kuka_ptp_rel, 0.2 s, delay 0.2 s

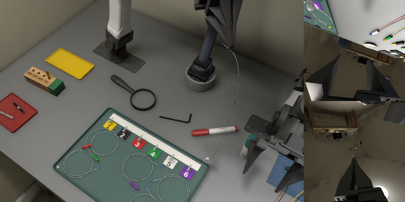R joints 78 11 55 39 123 7, 245 139 424, 70 68 -21, -70 72 -1, 0. L joints -5 -60 150 32 85 7, 279 297 128, 85 -2 -53, -7 99 -15, 75. Camera 630 250 764, -49 -35 -80, -57 82 -1

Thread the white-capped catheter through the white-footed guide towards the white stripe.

R: PTP_REL {A1 -2.05, A2 -1.03, A3 7.25, A4 -1.07, A5 -0.56, A6 2.65}
R: GRIP(0.5)
